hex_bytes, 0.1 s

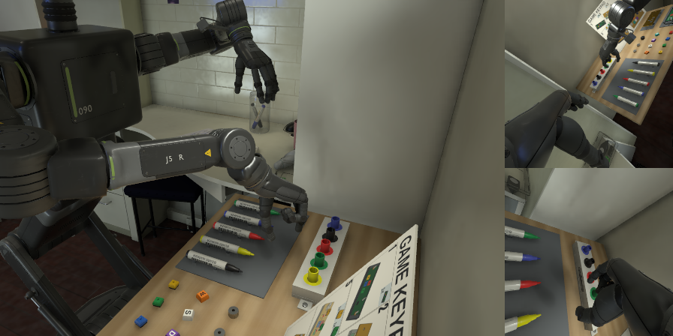R 69 433 583, 10 98 -16, 90 -2 44, 30, tips 15 17 125, 15 79 126, 6 43 74, -10 40 66, -21 39 60. L -4 247 935, 0 100 -1, -60 1 80, 96, tips 15 12 123, 21 -106 124, 4 -106 125, -13 -107 122, -28 -104 102. Base. Camera 513, 0 45 89, 100 -1 0

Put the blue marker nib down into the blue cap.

8AE8047E87BF7AA718B7B8008247F38007E47EE8018017EE800800800800800800800800800800800800000800800800800800800800800800800800800800800800800800800
